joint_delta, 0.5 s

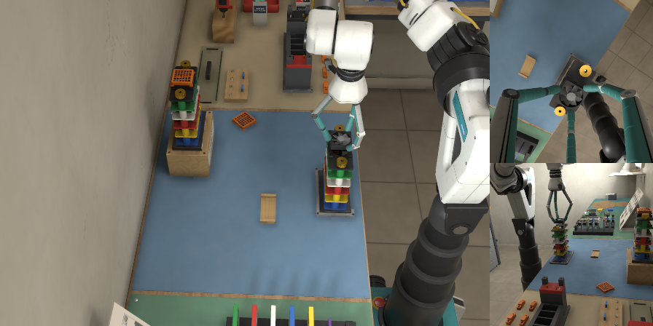R joints 121 51 -106 138 -71 83 83, 270 -133 221, -1 -1 -100, -100 0 1, 51, tips 0 -30 198, 29 16 199, -29 16 199. Torso joints 390. Base. Camera 435 868 1283, 5 -65 -76, -100 -4 -2

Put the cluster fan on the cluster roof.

R478494485507471490511485t500507498i485495497m514495497 B500500500
